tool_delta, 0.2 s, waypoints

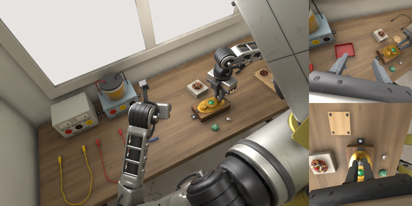R 177 667 550, 0 100 0, 61 0 -79, 15. L -72 563 444, 15 72 68, 98 -1 -20, 66. Base. Camera 737, -12 77 63, 99 16 0

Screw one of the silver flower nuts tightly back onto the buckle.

R500500496500500499510 L500501500 B499500500
